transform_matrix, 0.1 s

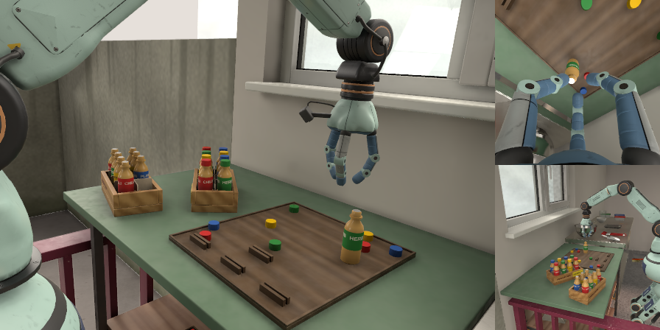R 545 -144 186, 0 1 -100, 97 22 0, 30, tips 0 -23 147, 21 11 147, -20 12 147. Base. Camera -105 -475 382, 71 65 -26, 68 -73 6
matrix: -0.222 0.975 0.001 0.545 0.975 0.222 0.014 -0.144 0.013 0.004 -1.000 0.186; gripper: 0.030; thumb: 0.000 -0.023 0.147; index: 0.021 0.011 0.147; middle: -0.020 0.012 0.147
base: 0.000 0.000 0.000

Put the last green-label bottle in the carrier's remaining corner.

matrix: -0.184 0.983 0.001 0.556 0.983 0.184 0.006 -0.171 0.006 0.002 -1.000 0.158; index: 0.020 0.011 0.147; middle: -0.020 0.011 0.146
